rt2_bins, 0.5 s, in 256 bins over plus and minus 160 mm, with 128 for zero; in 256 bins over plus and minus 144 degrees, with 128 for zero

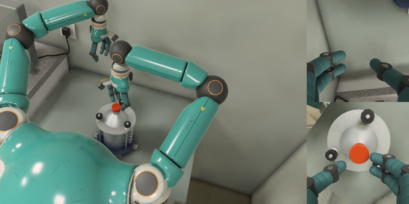R 353 -5 262, 0 0 -100, 60 80 0, 36, tips 0 -27 145, 12 26 146, -12 26 146. L 560 187 264, 0 0 -100, -100 9 0, 37, tips 0 28 146, 12 -27 146, -12 -26 146. Base. Camera -238 -270 999, 65 15 -74, 35 -93 12

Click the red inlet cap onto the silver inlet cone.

0 179 64 137 128 128 128 162 128 128 128 128 128 128 128 128 128 128 128 128 128 128 128 180 128 128 128 128 128 128 128 128 128 128 128 128
